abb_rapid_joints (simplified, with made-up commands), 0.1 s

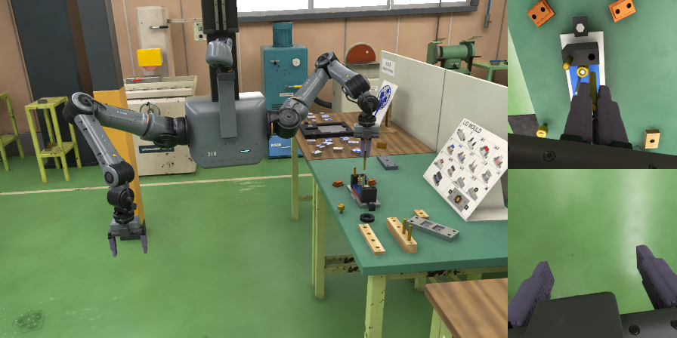R joints -36 127 8 124 -46 7 142, 363 -393 782, 0 0 -100, 0 -100 0, 94. L joints 45 143 -44 132 -74 34 79, 164 539 991, 0 0 -100, 33 94 0, 9. Torso joints 268. Base. Camera 1716 -105 1574, -93 11 -36, 14 99 -4
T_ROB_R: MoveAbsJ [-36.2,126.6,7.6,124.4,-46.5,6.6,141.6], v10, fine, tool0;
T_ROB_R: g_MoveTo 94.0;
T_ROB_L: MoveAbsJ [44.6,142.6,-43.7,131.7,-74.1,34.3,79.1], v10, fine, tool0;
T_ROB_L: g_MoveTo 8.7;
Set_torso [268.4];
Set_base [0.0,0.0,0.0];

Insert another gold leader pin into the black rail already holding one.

T_ROB_R: MoveAbsJ [-36.3,126.7,7.7,124.4,-46.4,6.6,141.7], v10, fine, tool0;
T_ROB_L: MoveAbsJ [47.0,143.2,-48.7,133.7,-72.9,31.2,78.2], v200, fine, tool0;
T_ROB_L: g_MoveTo 0.1;
Set_base [-0.3,-0.1,0.0];
